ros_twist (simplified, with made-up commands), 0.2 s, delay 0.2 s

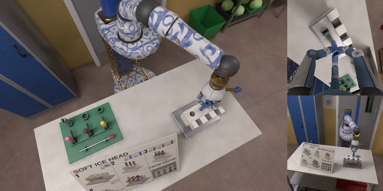R 682 48 199, 15 -2 -99, 39 -92 7, 13, tips 0 -14 147, 12 7 146, -13 7 147. Base. Camera 747 -327 886, -34 20 -92, 54 84 -2

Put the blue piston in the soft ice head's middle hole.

twist: {linear: {x: -0.002, y: 0.001, z: -0.106}, angular: {x: 0.00, y: 0.00, z: 0.00}}
gripper: {position: 0.001}
thumb: {thumb_x: 0.000, thumb_y: 0.018, thumb_z: -0.013}
index: {index_x: -0.022, index_y: -0.008, index_z: -0.013}
middle: {middle_x: 0.018, middle_y: -0.010, middle_z: -0.018}
cmd_vel: {linear: {x: 0.000, y: 0.000}, angular: {z: 0.00}}
